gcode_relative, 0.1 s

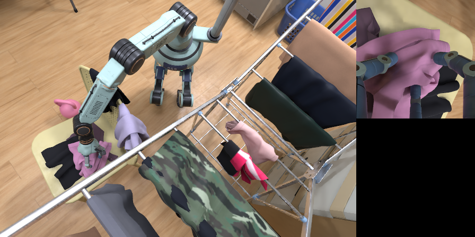R 627 -397 522, 46 -4 -89, 48 -83 28, 60, tips 0 -38 147, 33 19 146, -32 19 146. Camera 745 -54 1552, -34 8 -94, -4 99 10

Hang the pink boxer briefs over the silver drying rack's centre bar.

G91 G1 X0.0 Y0.0 Z0.0 A0.0 B0.0 C0.0 S50.5
